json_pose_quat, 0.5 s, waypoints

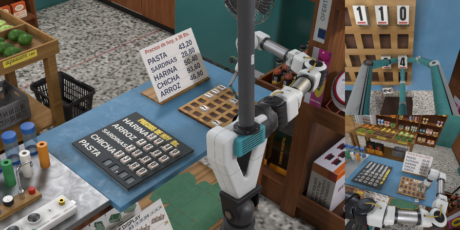R 497 -570 29, 0 0 -100, -46 -89 0, 29, tips 0 -20 199, 19 11 200, -17 10 199. Base. Camera -830 1106 1383, 60 -56 -57, -67 -74 1
{"arm": {"position": [0.497, -0.570, 0.029], "rotation": [0.001, -0.972, 0.234, 0.002], "gripper": 0.029, "thumb": [0.000, -0.020, 0.199], "index": [0.019, 0.011, 0.200], "middle": [-0.017, 0.010, 0.199]}, "base": [0.000, 0.000, 0.000]}

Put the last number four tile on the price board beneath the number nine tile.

{"arm": {"position": [0.499, -0.544, 0.056], "rotation": [0.002, -0.966, 0.260, 0.002], "gripper": 0.014, "thumb": [0.000, -0.013, 0.197], "index": [0.009, 0.003, 0.196], "middle": [-0.011, 0.007, 0.197]}}
